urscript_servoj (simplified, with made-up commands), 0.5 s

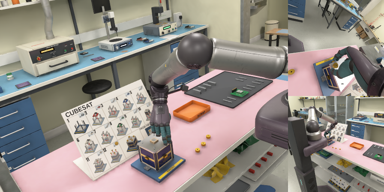R joints -52 73 -55 83 -99 -94 24, 461 238 986, -1 -1 -100, -68 73 0, 32, tips 15 25 125, 24 68 125, 9 77 128, -10 41 66, -21 39 60. Torso joints 851. Base. Camera -223 833 1585, 73 -55 -41, -64 -75 -14
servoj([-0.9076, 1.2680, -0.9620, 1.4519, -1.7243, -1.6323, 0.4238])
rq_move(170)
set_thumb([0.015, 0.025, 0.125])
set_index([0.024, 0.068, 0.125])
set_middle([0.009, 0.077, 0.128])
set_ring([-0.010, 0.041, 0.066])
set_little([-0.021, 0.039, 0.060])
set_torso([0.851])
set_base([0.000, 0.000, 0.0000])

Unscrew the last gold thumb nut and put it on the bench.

servoj([-1.1123, 1.1080, -0.9434, 1.9593, -1.0823, -1.0392, 1.0694])
rq_move(192)
set_middle([0.005, 0.059, 0.122])
set_little([-0.022, 0.040, 0.060])
set_base([-0.001, 0.000, 0.0013])
